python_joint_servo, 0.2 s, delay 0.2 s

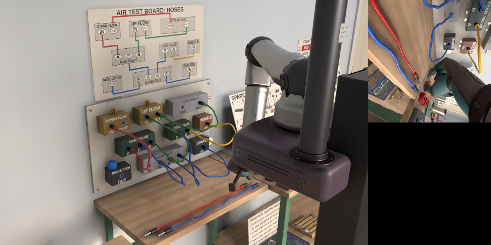R joints 34 88 9 111 12 -76 -66, 406 -224 908, 2 -71 -70, 100 4 0, 10, tips 15 29 124, 15 65 125, 6 43 74, -10 40 66, -22 39 60. Torso joints 965. Base. Camera -405 790 1604, 71 -61 -35, -66 -75 0
arm.servo_j([0.598, 1.534, 0.159, 1.931, 0.201, -1.319, -1.146])
arm.gripper.move(0.010)
arm.move_thumb(0.015, 0.029, 0.124)
arm.move_index(0.015, 0.065, 0.125)
arm.move_middle(0.006, 0.043, 0.074)
arm.move_ring(-0.010, 0.040, 0.066)
arm.move_little(-0.022, 0.039, 0.060)
torso.move(0.965)
base.move(0.000, 0.000, 0.000)

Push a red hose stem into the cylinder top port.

arm.servo_j([0.586, 1.585, 0.166, 1.848, 0.228, -1.290, -1.150])
arm.move_little(-0.021, 0.039, 0.059)
